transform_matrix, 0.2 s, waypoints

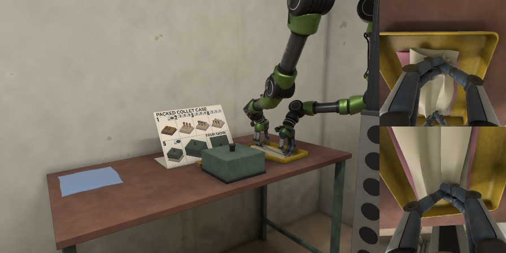R 362 -36 27, 0 0 -100, -8 -100 0, 0, tips 0 -3 142, 12 3 144, -12 6 145. L 556 -64 26, 0 0 -100, -11 -99 0, 0, tips 0 5 142, 12 -7 145, -12 -7 145. Base. Camera -531 1126 474, 82 -53 -20, -55 -84 -4
right matrix: 0.997 -0.076 -0.001 0.362 -0.076 -0.997 0.005 -0.036 -0.001 -0.005 -1.000 0.027; gripper: 0.000; thumb: 0.000 -0.003 0.142; index: 0.012 0.003 0.144; middle: -0.012 0.006 0.145
left matrix: 0.994 -0.105 0.000 0.556 -0.105 -0.994 0.002 -0.064 0.000 -0.002 -1.000 0.026; gripper: 0.000; thumb: 0.000 0.005 0.142; index: 0.012 -0.007 0.145; middle: -0.012 -0.007 0.145
base: 0.000 0.000 0.000

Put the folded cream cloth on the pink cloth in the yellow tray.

right matrix: 0.997 -0.076 -0.001 0.362 -0.076 -0.997 0.011 -0.038 -0.002 -0.011 -1.000 0.026; thumb: 0.000 -0.006 0.143; index: 0.012 0.006 0.145
left matrix: 0.994 -0.105 -0.006 0.556 -0.105 -0.994 0.015 -0.065 -0.008 -0.014 -1.000 0.026; gripper: 0.001; thumb: 0.000 0.007 0.143; middle: -0.012 -0.008 0.145
